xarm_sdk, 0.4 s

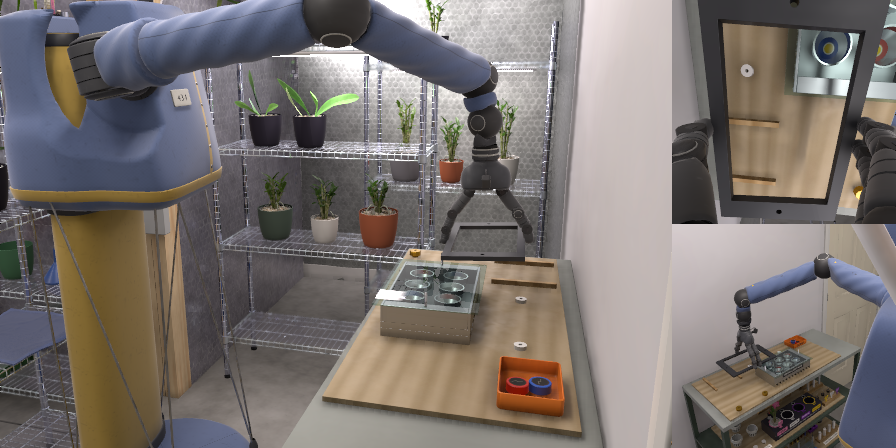R 900 -51 142, 6 -1 -100, -100 6 -6, 152, tips 0 -95 175, 15 96 175, -15 96 175. Base. Camera 870 -1510 551, -21 94 -26, 98 22 -1
arm.set_servo_cartesian([899.7, -50.8, 141.7, -176.7, -0.2, -93.5])
arm.set_gripper_position(850)
arm.move_thumb(0.0, -95.1, 174.6)
arm.move_index(15.2, 95.9, 174.9)
arm.move_middle(-15.2, 95.9, 174.9)
base.move(0.0, 0.0, 0.0)

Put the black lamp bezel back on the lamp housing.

arm.set_servo_cartesian([849.7, -133.0, 141.4, -178.4, -0.2, -93.4])
arm.move_thumb(0.0, -70.7, 182.3)
arm.move_index(15.2, 75.5, 182.2)
arm.move_middle(-15.2, 76.8, 181.8)
